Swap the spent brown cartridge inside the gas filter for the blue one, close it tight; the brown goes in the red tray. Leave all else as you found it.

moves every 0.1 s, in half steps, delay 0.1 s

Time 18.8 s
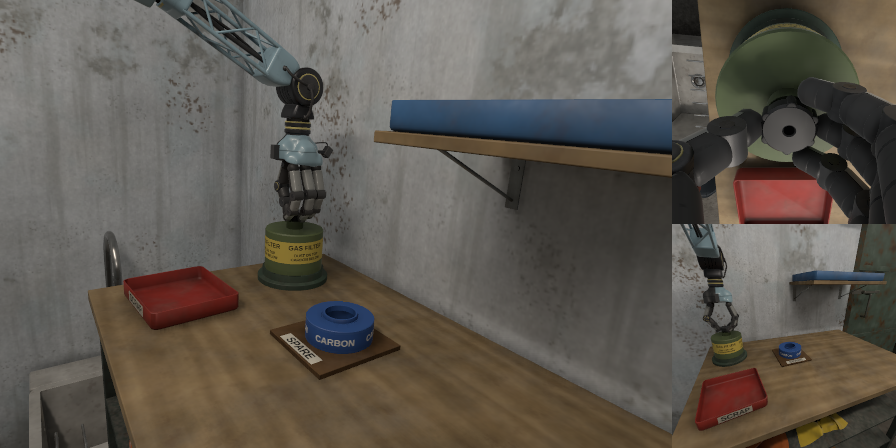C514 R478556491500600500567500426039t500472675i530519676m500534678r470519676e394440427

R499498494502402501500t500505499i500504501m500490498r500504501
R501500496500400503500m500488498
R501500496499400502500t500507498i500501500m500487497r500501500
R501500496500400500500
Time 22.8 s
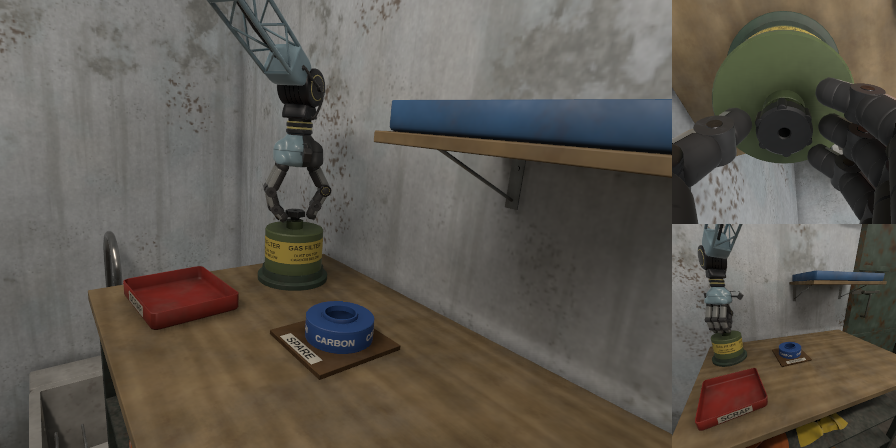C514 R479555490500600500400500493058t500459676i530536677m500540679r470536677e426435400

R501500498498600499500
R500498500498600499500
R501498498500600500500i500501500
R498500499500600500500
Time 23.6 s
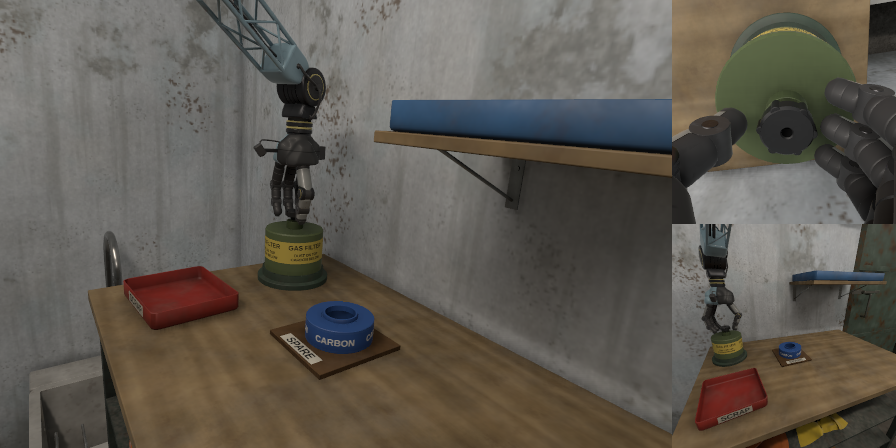C514 R479555489500600500468500595059t500458676i530539678m500540679r470539678e417433408

R497500500500600500500e466500527
R497500500500600500500
R499500502498600499500
R500500500498600499500
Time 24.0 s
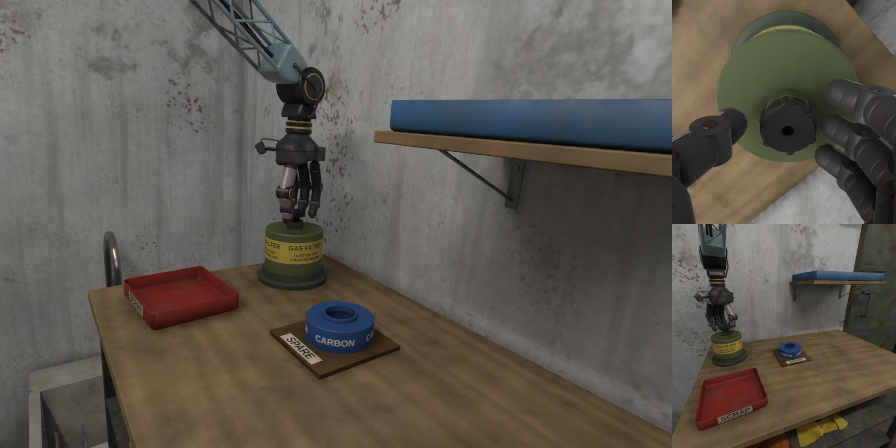C514 R479555489500600500544500590059t500458676i530539678m500540679r470539678e409433414

R500500500500600500500
R499500502500600500500
R500498500500600500500
R499498502498600499500
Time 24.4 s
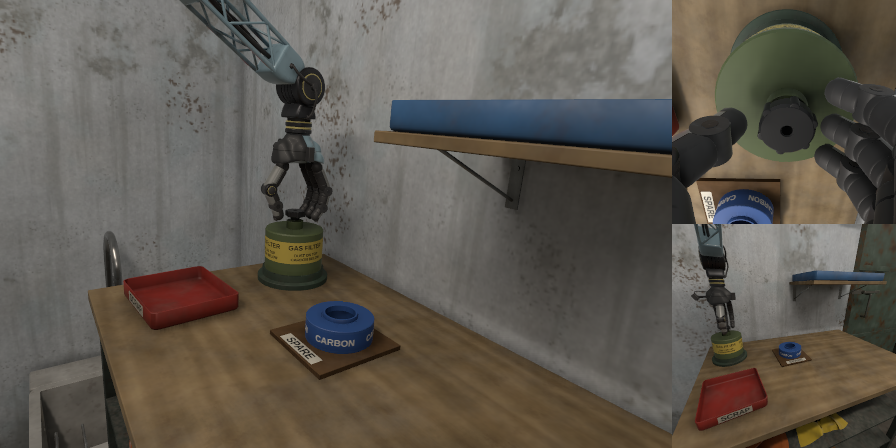C514 R479555489500600500588500548059t500458676i530539678m500540679r470539678e405434417

R500500500498600499500
R499500502498600499500
R500500500500600500500
R502500501501600498500e470516525
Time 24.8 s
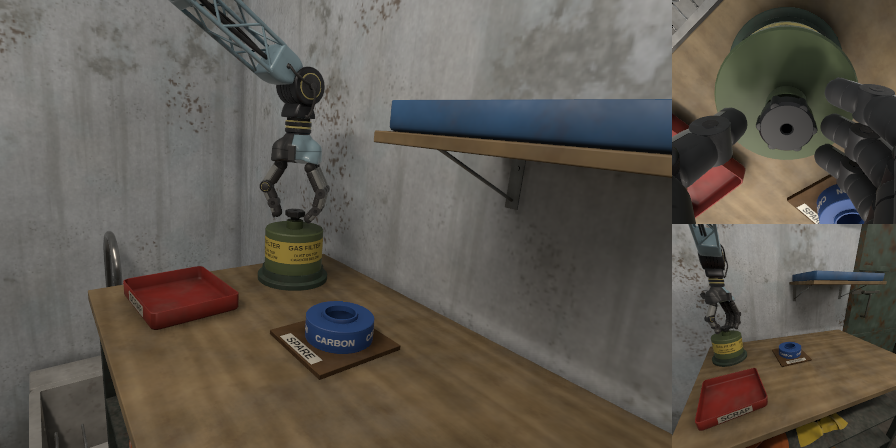C514 R479555490500600500596500472059t500458676i530539678m500540679r470539678e399437423

R502500501501600498500
R499500502498598499500
R500500500498596499500
R503500500498596499500
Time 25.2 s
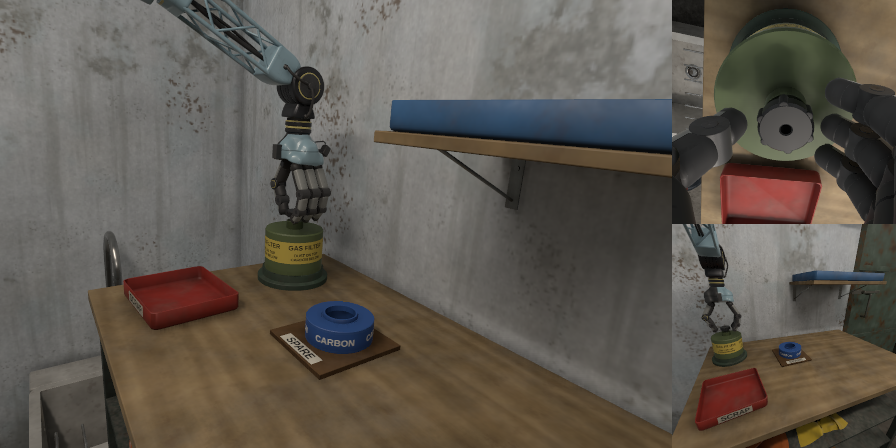C514 R479555490500600500556500417059t500458676i530539678m500540679r470539678e393440427

R502498501500596500500
R502500501500572500500
R500500500500536500500
R501500498
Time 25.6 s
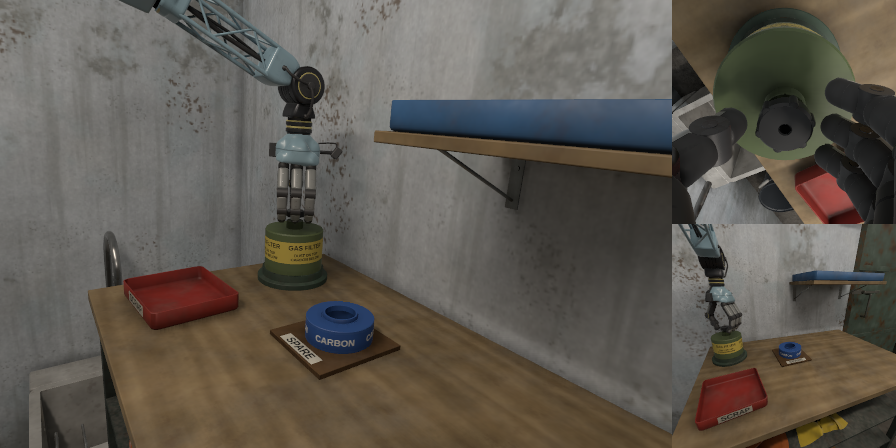C514 R479555490500600500503500400059t500458676i530539678m500540679r470539678e390443430

hold
hold
R500500500500500500500t500502500i500498500m500497499r500498500
Rt500505500i500495500m500494499r500494500
Rt500509500i500491500m500491500r500491500
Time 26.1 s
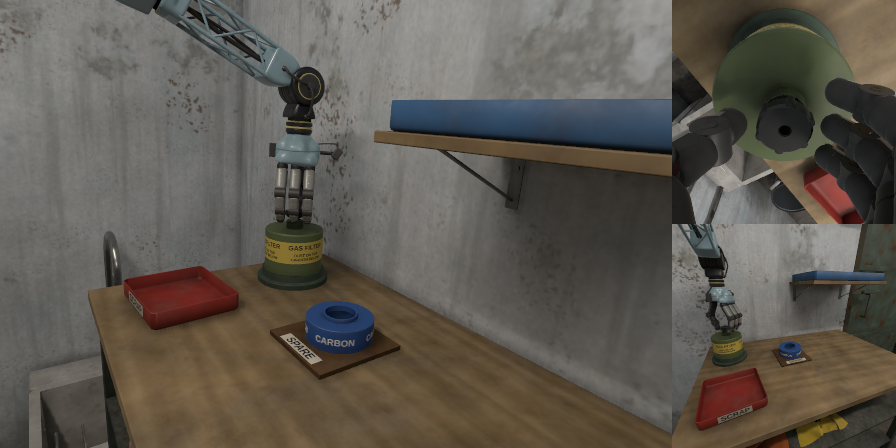C514 R479555490500600500502500400057t500459676i530539678m500539678r470538678e391443430

Rt500511500i500489500m500489500r500489500
Rt500504500i500498500m500499500r500498500
Rt500513497i500494499m500494499r500493499
Rt500521493i500491497m500489497r500490497
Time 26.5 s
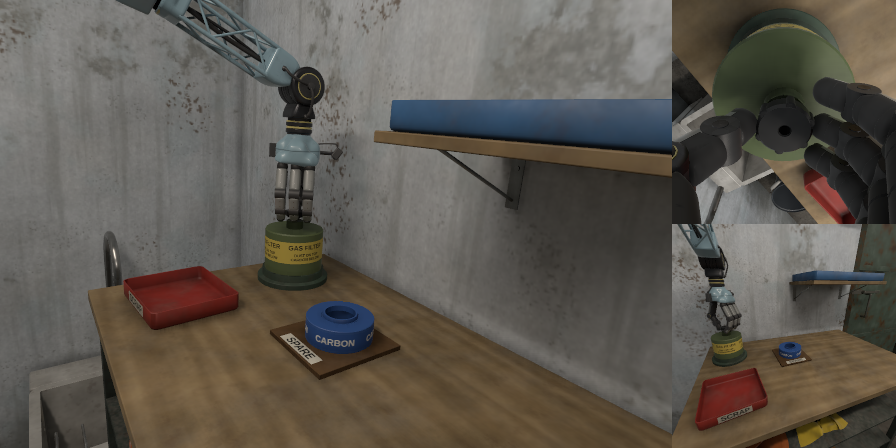C514 R479555490500600500502500400041t500467676i530530678m500531678r470529678e391443430

Rt500525490i500487496m500486496r500487496
R500498497500492500500t500524491i500488497m500484496r500489497
R500498497500460500500t500520493i500494499r500494499
R498496496500424500500t500516495i500499500m500484496r500499500
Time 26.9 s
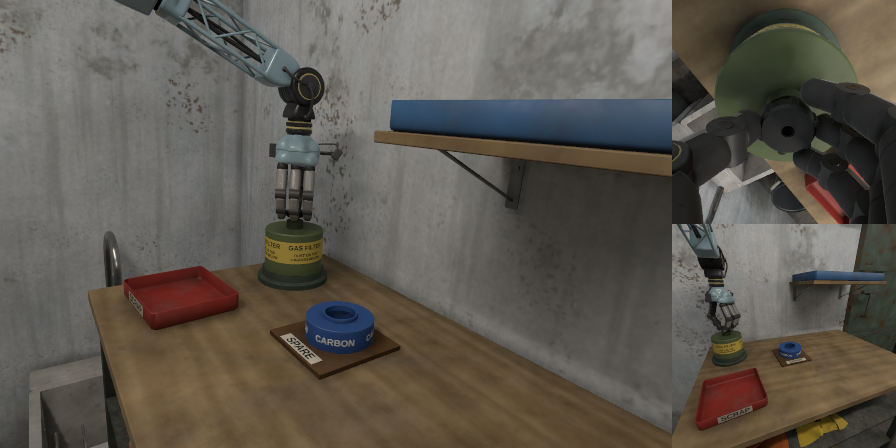C514 R479555491500600500506500400037t500472674i530518674m500532678r470517675e391443430

R499496494502404501500t500513496i500502501m500487497r500502501
R499498494502402501500t500510498i500504502m500488498r500504502e517480483
R499498494502402501500t500508498i500505502m500490498r500505502
R499498494500402500500t500507498
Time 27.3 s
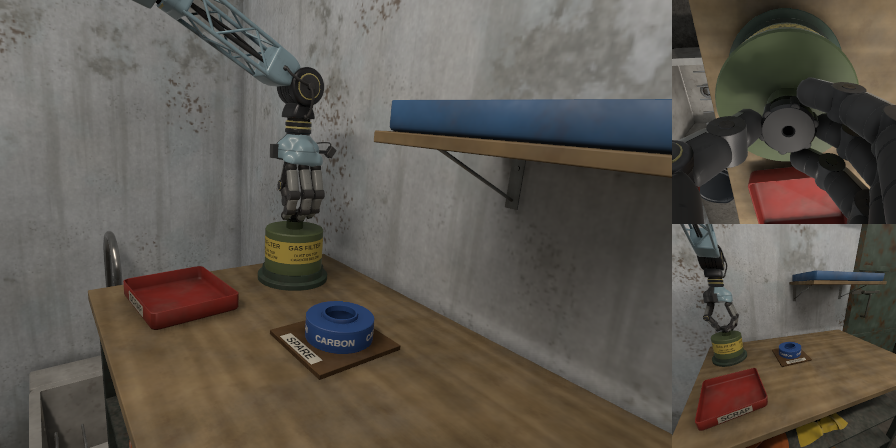C514 R479555490500600500557500418038t500472675i530519675m500533678r470518675e394440427

R499498494502400501500t500505499i500504501m500491499r500504501
R499498494502400501500m500492499
R499498494502402501500t500504499m500490499
R499500494499402502500t500506498m500489498
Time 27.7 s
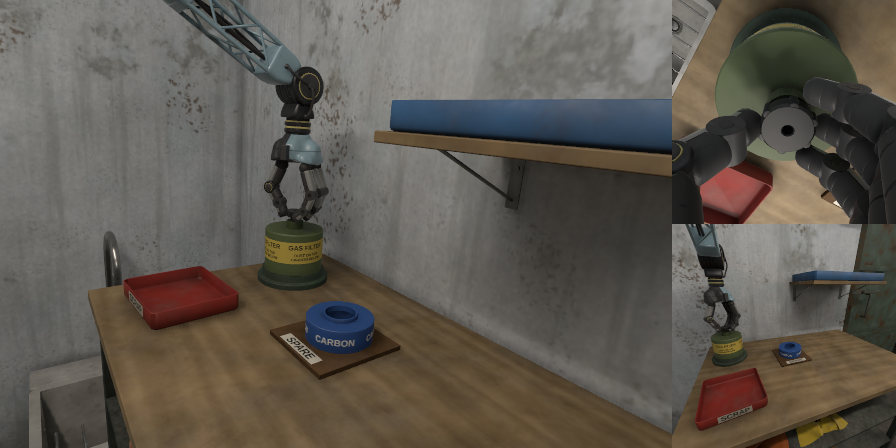C514 R479555490501600500598499480039t500471676i530523677m500533679r470522677e400435422

R499500494499400502500
R501500496499398502500t500505499m500491498
R501500496500396503500
R501500496500396503500
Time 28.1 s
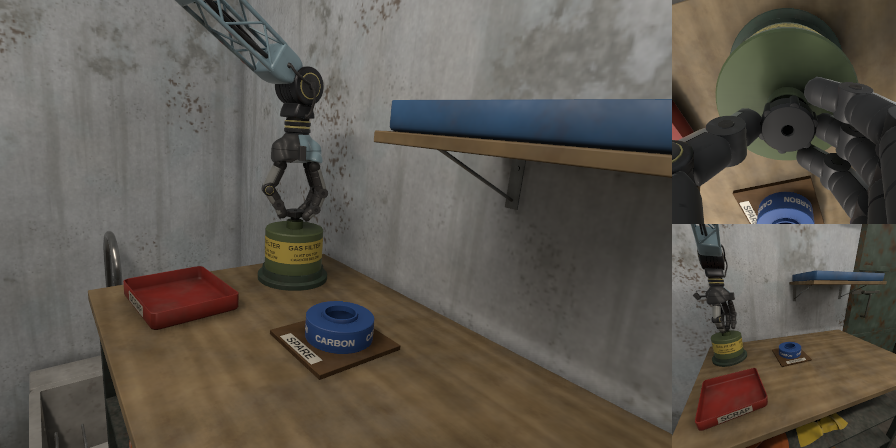C514 R479555489501600500588500547039t500471676i530524677m500533679r470523677e405433417

R501500496502398501500e526492477
R501500496502398501500
R501500496499398502500t500504499
R502500497499398502500m500491498
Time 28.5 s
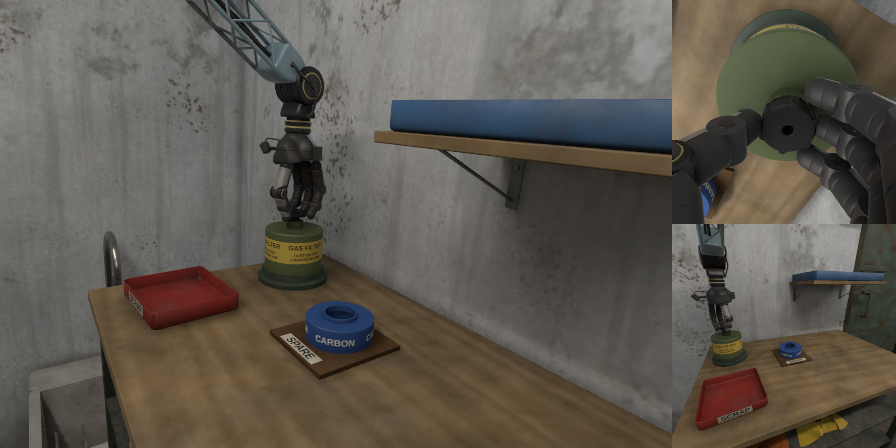C514 R479555489501600501537499593039t500471676i530524677m500533679r470523677e411432412

R502500497499398502500t500503499
R500500497499396502500
R501502498499396502500
R501500498500398500500m500491498
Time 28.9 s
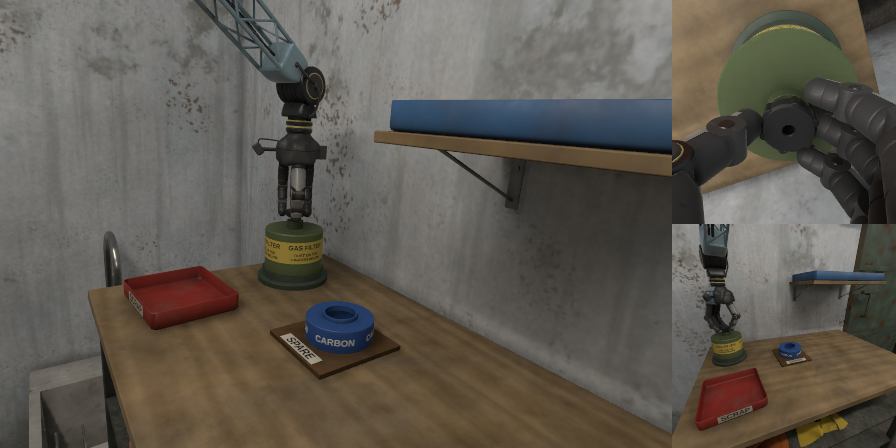C514 R479555489500600500476500597039t500471676i530524677m500533679r470523677e416432409

R501500498502398501500
R500500497499398502500
R501500498499396502500t500504499m500490498
R500500500500396500500
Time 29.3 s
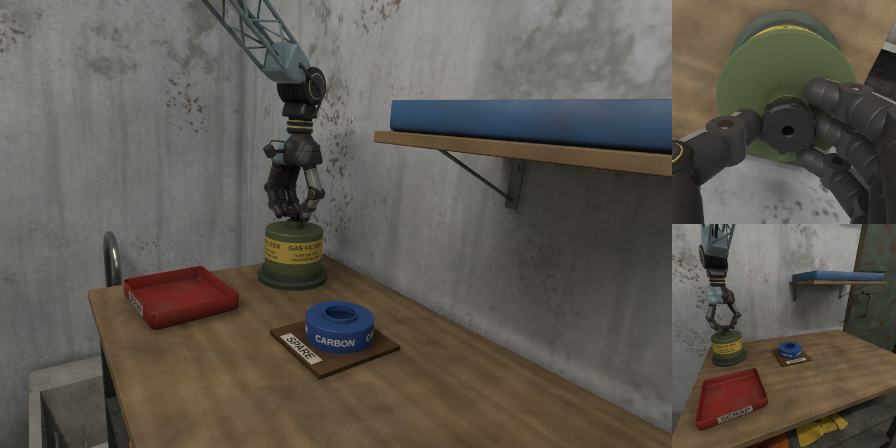C514 R480555489500600500419500559039t500471676i530524677m500533679r470523677e422434404

R500500500502398501500t500505499
R500500500500398500500
R500500500499398502500e523512485
R498500499499400502500m500492498
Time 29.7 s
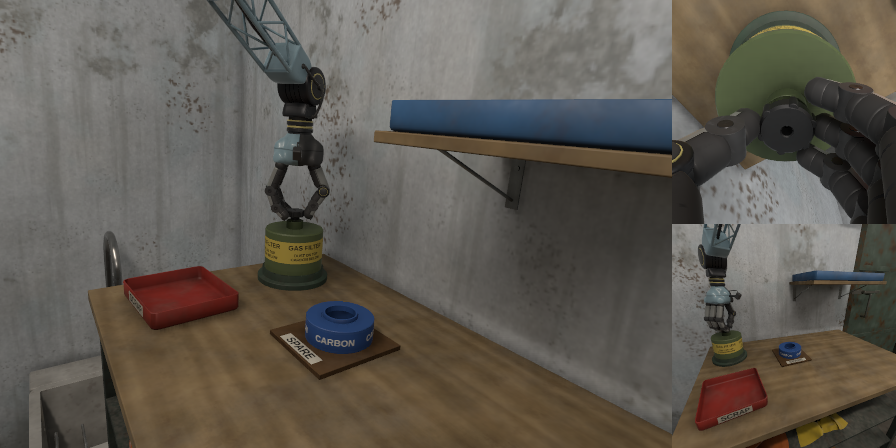C514 R480555490501600500401501483039t500470676i530524677m500532679r470523677e428436399

R500502500502430501500
R500500497502468501500m500492498
R500500497t500504498
Rt500505499
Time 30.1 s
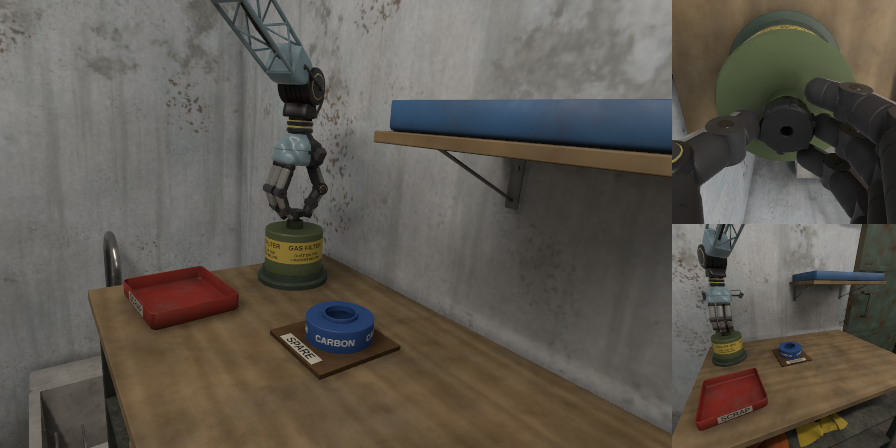C514 R480555490500600500416500446039t500470676i530524677m500532679r470523677e431437397

hold
Rt500503499m500495499
R501502498t500501500m500499500
Rt500499500m500501500
Ri500501500r500501500
Rt500499500i500502500m500501500r500502500
Rt500499500i500503500m500501500r500503500
R498500499500514500500t500495500i500505500m500504500r500505500
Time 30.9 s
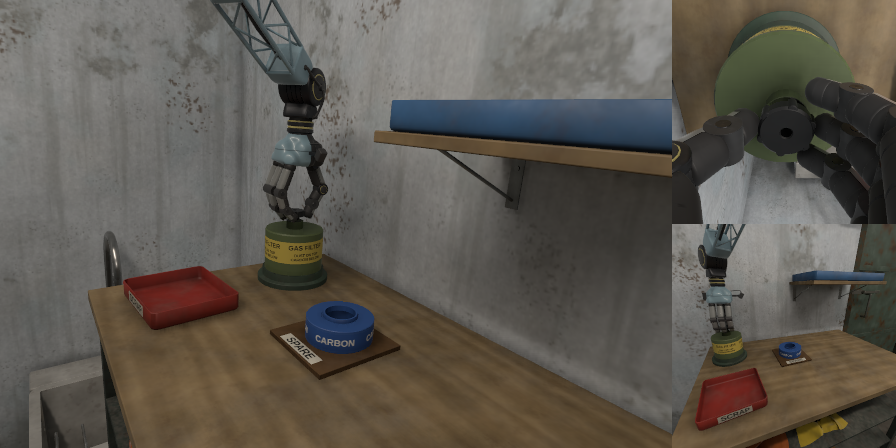C514 R480555490500600500416500446042t500468676i530525677m500533679r470524677e431437397

R498500499498548499500t500491500i500510501m500508500r500511501
R497498498498580499500t500490500i500512501m500508500r500513501
R497496500498596499500t500493500i500510501m500505499
R500498497500600500500m500501499r500506500
